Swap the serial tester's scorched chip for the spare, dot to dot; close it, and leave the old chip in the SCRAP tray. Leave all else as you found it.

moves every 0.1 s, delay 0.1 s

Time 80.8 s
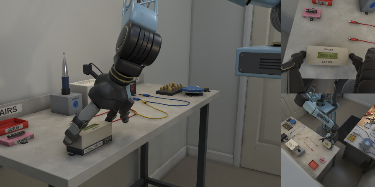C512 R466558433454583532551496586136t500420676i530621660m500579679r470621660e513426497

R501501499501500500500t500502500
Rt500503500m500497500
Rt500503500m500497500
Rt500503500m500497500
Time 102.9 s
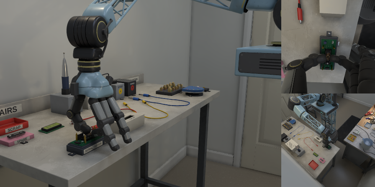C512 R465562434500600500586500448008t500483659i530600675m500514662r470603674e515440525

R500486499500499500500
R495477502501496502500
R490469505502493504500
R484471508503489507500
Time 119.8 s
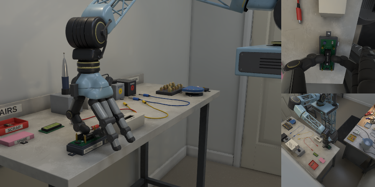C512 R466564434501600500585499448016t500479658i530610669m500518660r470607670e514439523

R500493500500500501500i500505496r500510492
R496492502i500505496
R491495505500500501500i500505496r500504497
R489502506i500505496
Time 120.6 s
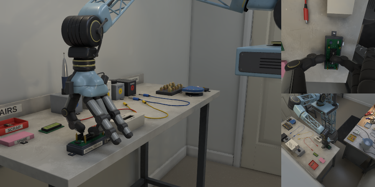C512 R462563436500600500585500448016t500479658i530621661m500518658r470625657e515439524

R500515500i500504496
R499515501m500501505
hold
R498512501i500504496m500502509
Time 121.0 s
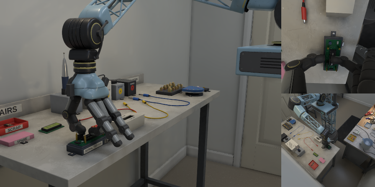C512 R462564436501600499586499448015t500479658i530621660m500517654r470625657e514440524

Ri500503497m500503510
Rm500503511
R498509501t500494500m500511512
R498505501t500491500m500517512
R498495501t500488500i500503497m500524511
R499482501t500489500m500527509e504493504
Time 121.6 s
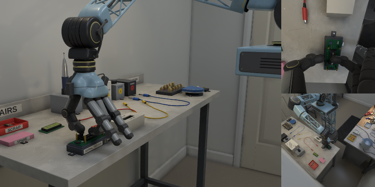C512 R462563436501600499586499448021t500475658i530621661m500519658r470625657e515440524

R495473505m500526506e507490508
R484470516501499501500t500496500i500503497m500507498e508492512
R472475526500498501500m500493494
R465485532500498500500i500503497m500489494
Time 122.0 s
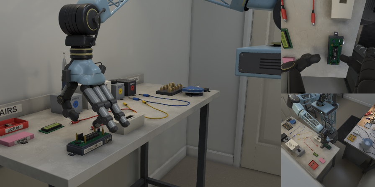C512 R458554439500600500586500449057t500465658i530619662m500545666r470625657e517435526

R463494534500498500500i500506494m500492496
R463501534501498500500
R463506534501498500500t500499501
R464511533500498501500t500499500m500499500
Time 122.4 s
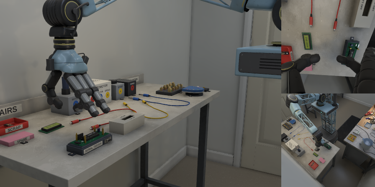C512 R443550453500600500587500451047t500464658i530618662m500535660r470625657e519438531

R468517530500498501500t500501500
R475522524t500501500
R484523515
R493519507
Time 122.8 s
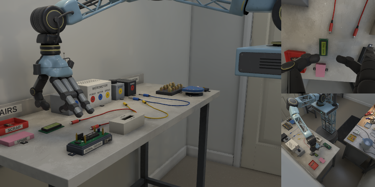C512 R430556466501600499589499454046t500464658i530619662m500534660r470625657e516446533

R498512502
hold
hold
hold
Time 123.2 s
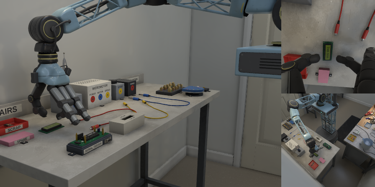C512 R428561467500600500589500454046t500465658i530619662m500534660r470625657e515450532

hold
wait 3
R501505499500499500500
R501510499
R500516499
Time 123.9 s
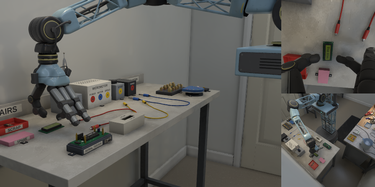C512 R428562467500600500589500454046t500465658i530619662m500534660r470625657e515450532

R500518500
R501516500
R501512499e497514500
R501509499e497514500
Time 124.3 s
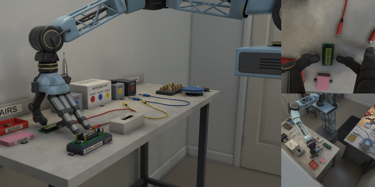C512 R427568468500600500589500454046t500465658i530619662m500534660r470625657e514454532

R501508499
hold
R501503499i500506495
Ri500506494
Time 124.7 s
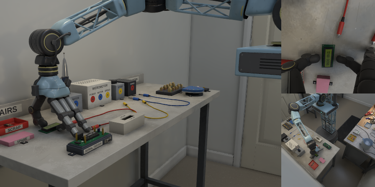C512 R427571467500600500589500454046t500465658i530620661m500534660r470625657e514457532

Ri500506494
Ri500503497m500499501
Rt500503500m500495501
hold
Rt500504500
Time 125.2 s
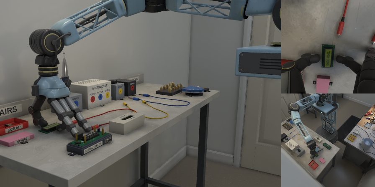C512 R427571467500600500589500454043t500466658i530621660m500531660r470625657e514457532

Rt500506500m500495500
hold
Rm500496500
Rt500503500m500496500
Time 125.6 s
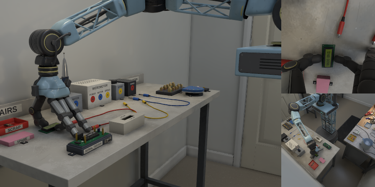C512 R427571467500600500589500454033t500470658i530622660m500526659r470625657e514457532

Rm500496501
Rt500503501m500496501
Rt500500499i500502498m500498500
Rt500502499i500499500m500496498r500497503
Rt500503498i500495504m500493497r500492507
Ri500493506
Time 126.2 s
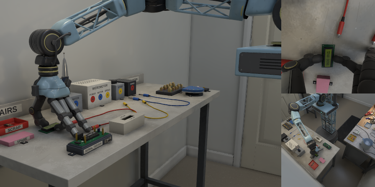C512 R427571467500600500589500454029t500471658i530621661m500524660r470624658e514457532

Rt500505498i500492506m500492497r500491507
Ri500491506r500490507
Ri500491506r500491507
R500503500
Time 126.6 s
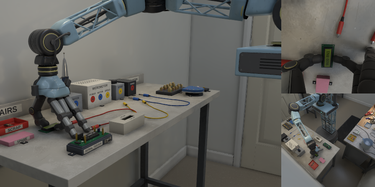C512 R428571467501600499589499454028t500472657i530616664m500523660r470617664e513457532

R500500500t500503500i500492505m500495498r500492505
R500496500i500492505r500497502
R500491501
R501484500i500495503r500497502
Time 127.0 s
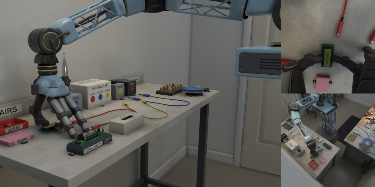C512 R428570467502600499589498454027t500472658i530612667m500523660r470613667e514457532

R504473497
R508464493i500499500r500498501
R517462484
R528466475500501500500i500501499r500499500
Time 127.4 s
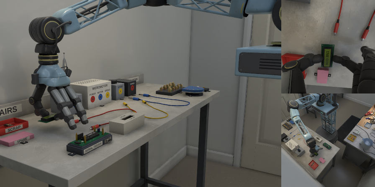C512 R429560466500600500589500454027t500472658i530606670m500523660r470610669e516449533

R535474468500502500500
R538482466500502500500
R540490464500502499500e501487493
R541495462500502499500e499491491
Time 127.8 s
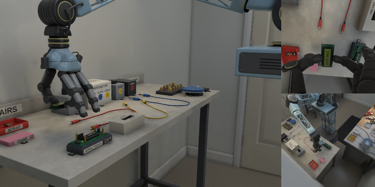C512 R441548455499600500588501452027t500472658i530607669m500523660r470608669e519437532

R541501463500502499500e498494490
R540506464500502499500
R535513469
R528518475500501500500
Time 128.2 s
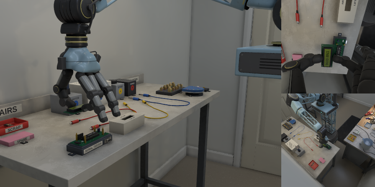C512 R456548441499600500587501450027t500472658i530607669m500523660r470609669e519432527

R516520486
R507516494
R502510500
hold
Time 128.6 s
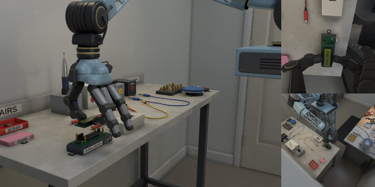C512 R465555433499600501586501449027t500472658i530607669m500523660r470609669e517433522

hold
hold
hold
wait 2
R500505499500500499500i500502499
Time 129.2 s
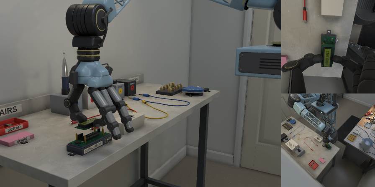C512 R465556433499600500586501449027t500472658i530607669m500523660r470609669e516434523

R500509499500500498500i500503499r500501499
R501511499i500503498r500502499
R501509499i500502499r500503499
R501508499
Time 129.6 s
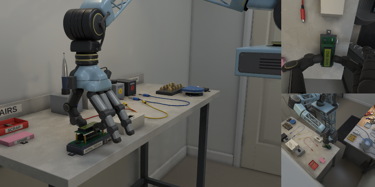C512 R465559433502600500586499449027t500472658i530610668m500523660r470610668e515436522

R501509499
R501511499i500501500r500502499
R501513499r500503498
R501514499r500503497
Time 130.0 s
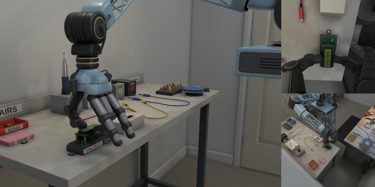C512 R465561433501600500586499449027t500473656i530612667m500523658r470613667e515437522

R501515499m500495500r500503497
R501513499i500501499
R501510499
R501504499
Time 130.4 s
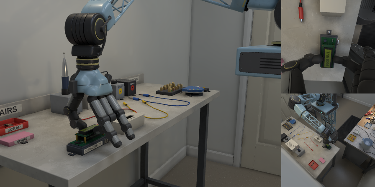C512 R465561433500600500586500449028t500473655i530612667m500524657r470612668e515438522

R501499499i500499500
R501499499
hold
hold
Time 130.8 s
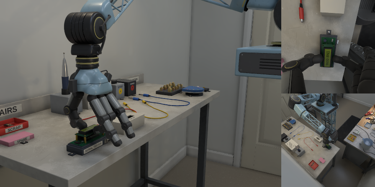C512 R465561433501600500586499449027t500473657i530611667m500523659r470611668e515437522

Rt500501499m500498499r500503498
Rt500500499m500500499r500501500
Rt500499500m500501500
Rt500499500
Rt500498500m500502500
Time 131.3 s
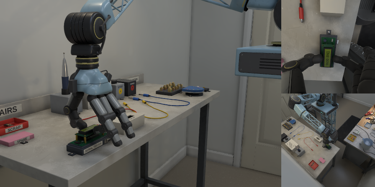C512 R465561433501600500586499449027t500472657i530611667m500523659r470612668e515437522

Rm500503500
Rt500493501i500501500m500507501r500501500
Rt500491501i500507495m500509501r500507495
Rt500494501i500509493r500509493
Ri500509493r500506495
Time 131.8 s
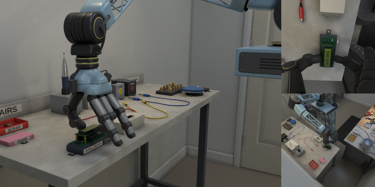C512 R465561433501600500586499449038t500467658i530614666m500529660r470614666e515437522

Ri500507495r500506495
Ri500504497m500501500r500505496
Ri500502498
Rr500502498
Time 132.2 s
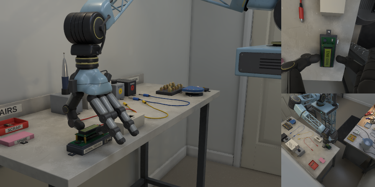C512 R465561433501600500586499449046t500464658i530624658m500533660r470623659e515437522

Rr500502498
R501497499t500496505m500504505e499506504
R501491499t500493510m500508510r500503497
R502483501500499500500t500490514m500510514
R503473503501497501500t500489513m500511513
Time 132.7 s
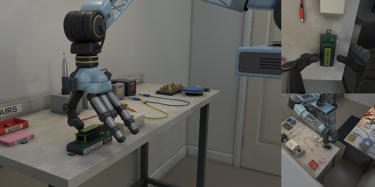C512 R465560433501600500586499449050t500462661i530624657m500536663r470622659e515437522

R505471507502492503500t500489509m500510508
R509476511503487505500t500489504m500510503
R510484513504483506500t500489501m500510501
R511489514504483506500t500489499m500511500r500504496
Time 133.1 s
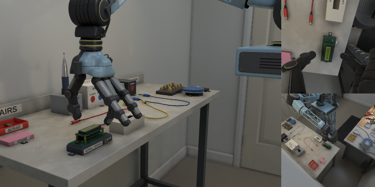C512 R467549436497600502591504458082t500446676i530624657m500551678r470622659e520428525

R511493514505483506500t500489499m500511500
R511494514506483506500t500489500m500511500
R511495513506483505500t500489500m500512500
R511496514506483505500t500488500m500512500e510492509
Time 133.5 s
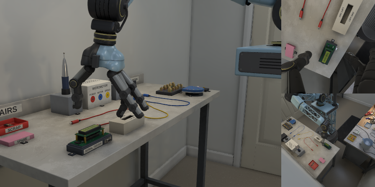C512 R471545442487599507598514483108t500433676i530624657m500564678r470622659e525421528

R511497514507483504500t500488500m500511500
R512498514508483504500t500487500m500511500
R512498513508483504500
R511499514508483503500
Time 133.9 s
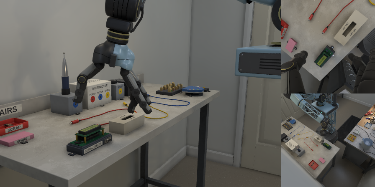C512 R475543448478597512597521509137t500419676i530624657m500579678r470622659e529415529

R511500515508483503500
R511500514509484502500
R511501514510484502500
R511501514510484502500e505495502
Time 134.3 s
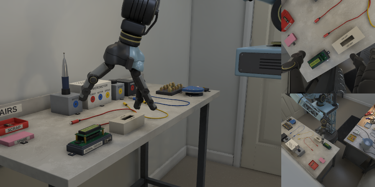C512 R479543454470594517591522535146t500414676i530624657m500583678r470622659e533410530

R511502514510484501500
R511503514510484501500
R511504513511484501500
R511504514511485500500
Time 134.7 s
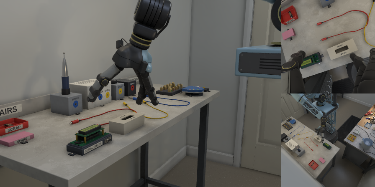C512 R483543460464590522579517558146t500414676i530624657m500583678r470622659e536406529

R511505514511485500500
R512507514511485499500
R511509513511486499500
R509510512511488499500
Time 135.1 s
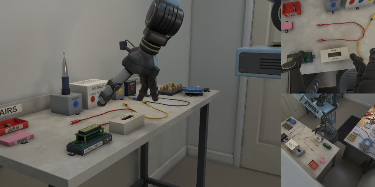C512 R487545466458587527566509575146t500414676i530624657m500583678r470622659e537404527

R508512509509491500500
R505512505505494500500
R503510502503497500500
hold
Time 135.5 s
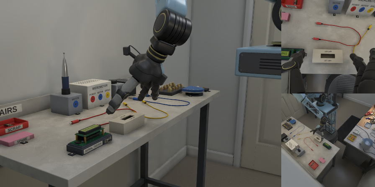C512 R490549470455583531553497585146t500414676i530624657m500583678r470622659e534405524

R502502499
Re500504507
hold
hold
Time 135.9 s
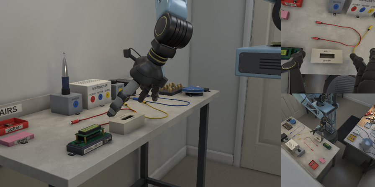C512 R490550471454583532552495586146t500414676i530624657m500583678r470622659e533406524

R500500499500500500500
hold
R501504500
R501511500
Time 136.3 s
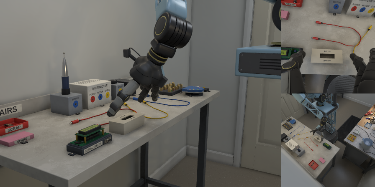C512 R490550471454583532552496586146t500414676i530624657m500583678r470622659e533406524

R501519500500499500500
R500525500
R501526501
R501522500
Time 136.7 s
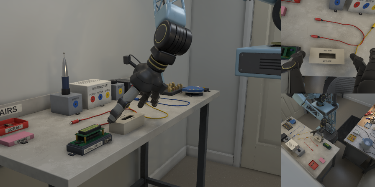C512 R490557471454583531551496586146t500414676i530624657m500583678r470622659e529412525

R501515499
hold
hold
R501500500
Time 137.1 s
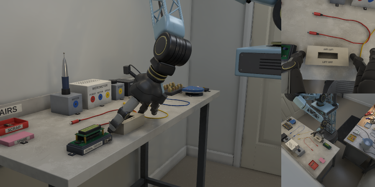C512 R490563471454583531551496586146t500414676i530624657m500583678r470622659e525418524

hold
Rt500504500m500497500r500502498
Rt500505500m500495500
hold
Rt500503500m500496500r500503497
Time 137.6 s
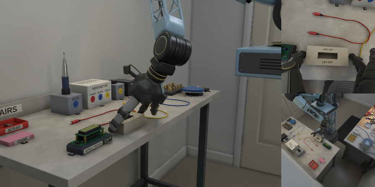C512 R490563471454583531551496586137t500418676i530624657m500579678r470621660e525418524

Rm500496500
Rt500502500m500496500
Rt500503500m500496500
Rt500503500m500496500
Rt500503500m500496500
Rt500503500m500496500
Rt500504501i500500501m500492501
Rt500517502i500495504m500472501r500501499
Rt500531502i500493506m500452497r500497502
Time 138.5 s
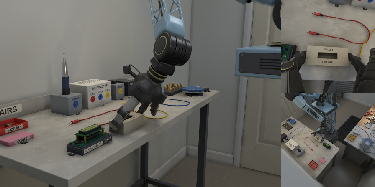C512 R490563471454583531551496586124t500423676i530624657m500570678r470620661e525418524

Rt500536501i500492506m500447495r500494505
R501498499t500537500i500492506m500445493r500494505
R501492499t500537500i500492506r500495503
R501482499i500492505r500496503
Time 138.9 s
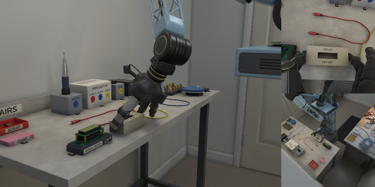C512 R490563471454583531551496586121t500425677i530615665m500569678r470612667e525418524

R501472499i500492505m500444493r500496502e518476505
R497464494i500492505r500495503e521470502
R491461485i500492505r500497502e519471494
R484465473i500492505r500495503e510479486
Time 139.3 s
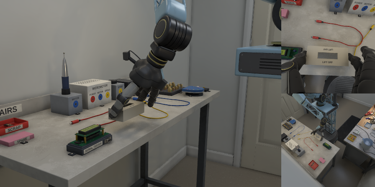C512 R490552471454583531551496586121t500425676i530606670m500569678r470607671e532408524

R479474463i500491504e498492480
R475484458r500498501e488503477
R474492455i500496502r500498501e482512474
R473498454e478519473
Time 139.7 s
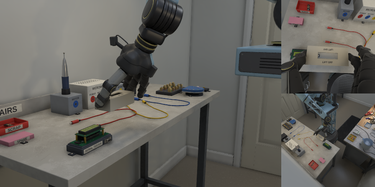C512 R480540455455583531551495586121t500425676i530595676m500569678r470603673e532402516

R473504455500500501500
R476510459r500498501
R480516466
R487518476
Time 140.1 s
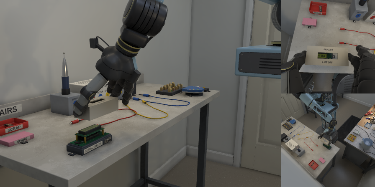C512 R470542439455583532551495586121t500425676i530595676m500569678r470601674e523410503

R494517487
R498511495r500498501
R500505499
hold
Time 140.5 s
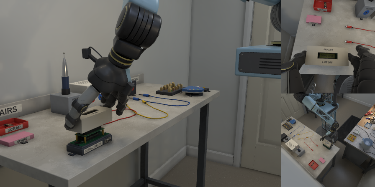C512 R466548433454583532551495586121t500425676i530595676m500569678r470600675e518417497

hold
R501506500t500543499m500437489r500499500
R501513501500501500500t500544499m500435488
R500520501m500434488r500499500
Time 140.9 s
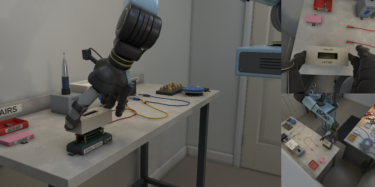C512 R466550433454583532551496586121t500425676i530595676m500569678r470598675e518417497

R500522500r500497501
R501519499e491518501
R502515499
R502512500
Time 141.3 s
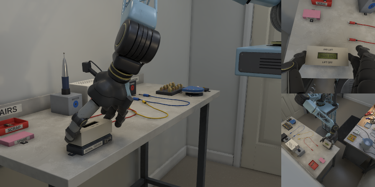C512 R466558433455583532552495585121t500425676i530595676m500569678r470596676e514423496

R501511500
R501512500
R501513500
hold
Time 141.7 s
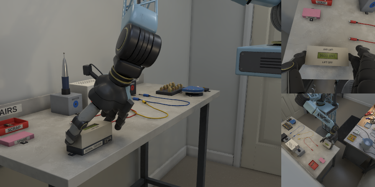C512 R466559433454583532552496585121t500425676i530595676m500569678r470595676e513425495

R501511500500500499500
R501506500
R501501500
R501500500
